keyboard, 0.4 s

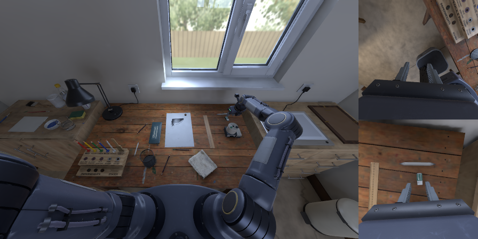R 403 698 636, -7 94 34, 98 0 20, 37. L -470 496 -19, 0 100 0, 64 0 76, 47. Base. Head 0 50. Camera 780, 0 77 64, 100 0 0

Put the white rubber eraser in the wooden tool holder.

R> f43 w13 q1 x3
